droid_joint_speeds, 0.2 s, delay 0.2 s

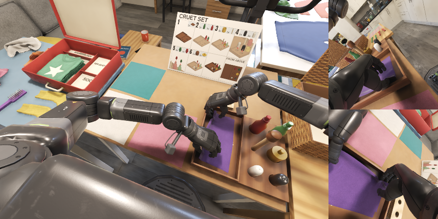R joints 78 29 -95 83 94 -57 -38, 476 -75 44, -1 -22 -97, 4 97 -22, 25, tips 15 26 124, 21 67 125, 4 64 125, -12 69 122, -28 70 109. L joints 51 31 -82 114 66 -42 -18, 292 -65 41, -1 -22 -98, 3 97 -22, 26, tips 15 -26 124, 21 -68 125, 4 -67 125, -13 -67 121, -28 -70 110. Torso joints 291. Base. Head 20 54. Camera 79 21 608, 51 20 -83, 34 -94 -2

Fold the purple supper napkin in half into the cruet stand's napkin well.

[0.00, 0.00, 0.00, 0.00, 0.00, 0.00, 0.00, 0.63, 0.000, 0.000, 0.000, 0.000, 0.000, 0.000, -0.002, 0.011, -0.002, -0.005, -0.010, 0.001, 0.000, 0.000, 0.000, 0.00, 0.00, 0.00, 0.00, 0.00, 0.00, 0.00, 0.72, 0.000, 0.000, 0.000, 0.000, 0.000, 0.000, 0.000, 0.000, 0.000, 0.000, 0.000, 0.000, 0.000, 0.000, 0.000, 0.000, 0.000, 0.000, 0.00, 0.00, 0.00]
